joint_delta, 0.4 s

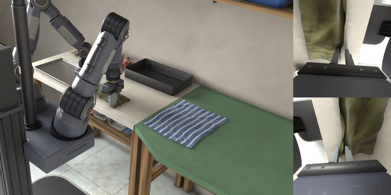R joints -19 31 1 120 -31 40 -45, 370 -107 16, 1 0 -100, 100 0 1, 19. L joints -15 33 8 118 -35 42 -39, 373 94 17, 0 0 -100, -100 0 0, 18. Torso joints 417. Base. Camera -753 -1172 919, 70 53 -49, 63 -77 7

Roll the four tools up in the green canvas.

R500501500499501501500481 L500501500500500500500482 B500500500
